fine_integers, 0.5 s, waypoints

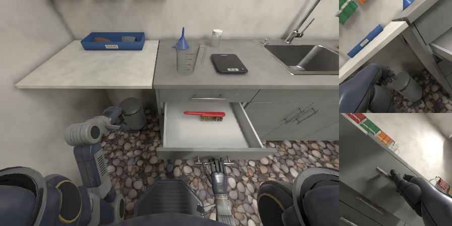R 268 -223 -8, 87 0 -50, 50 0 87, 0, tips 64 96 80, 23 81 105, 5 84 111, -13 79 106, -33 105 101. L 428 239 191, 26 0 -97, -97 0 -26, 70, tips 15 -4 124, 21 -89 125, 4 -89 125, -12 -90 122, -27 -88 109. Base. Head 0 52. Camera 107 0 664, 62 0 -79, 0 -100 0
26846,-22262,-815,15815,15875,9126,0,6422,9580,7959,2323,8104,10534,468,8435,11134,-1329,7918,10632,-3302,10497,10135,42785,23900,19089,-20872,20793,-2723,7035,1509,-392,12418,2129,-8910,12540,370,-8944,12515,-1245,-8977,12157,-2693,-8826,10942,0,0,0,5,9058

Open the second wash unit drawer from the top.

24946,-22350,-717,15865,15846,9082,0,6428,9576,7960,2310,8055,10442,464,8420,11130,-1338,7818,10620,-3283,10554,10099,42757,23907,19107,-20888,20819,-2681,7018,1516,-399,12420,2125,-8950,12553,374,-8948,12511,-1271,-8953,12153,-2763,-9124,10842,24,6,6,10,9058
